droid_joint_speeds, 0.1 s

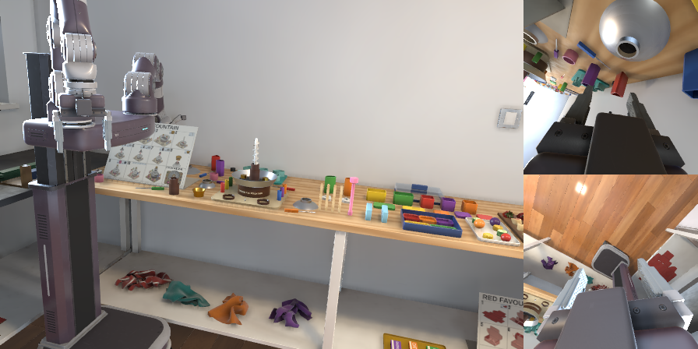R joints 46 0 26 112 0 42 0, 275 -407 1137, 0 0 -100, -71 -70 0, 94. L joints 111 59 28 64 -118 -54 -130, 53 662 929, 69 20 -70, -44 88 -18, 64. Torso joints 829. Base. Camera 922 -1208 1337, -24 94 -25, 96 26 6

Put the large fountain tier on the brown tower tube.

[0.00, 0.00, 0.00, 0.00, 0.00, 0.00, 0.00, 0.00, 0.07, 0.38, 0.03, -0.38, -0.10, 0.02, -0.72, 0.32, 0.000, 0.000, 0.000, 0.00]
